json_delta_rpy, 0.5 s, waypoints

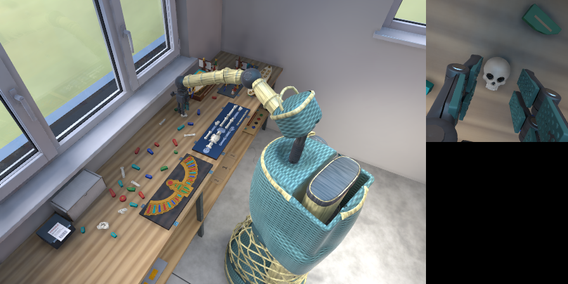R 983 -103 53, 1 0 -100, 32 -95 0, 46. Base. Camera -273 764 1348, 50 -46 -73, -67 -74 1

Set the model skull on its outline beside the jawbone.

{"arm": {"position": {"x": -0.8, "y": -0.5, "z": -46.1}, "rotation": {"roll": 0.0, "pitch": -0.1, "yaw": -0.1}}}
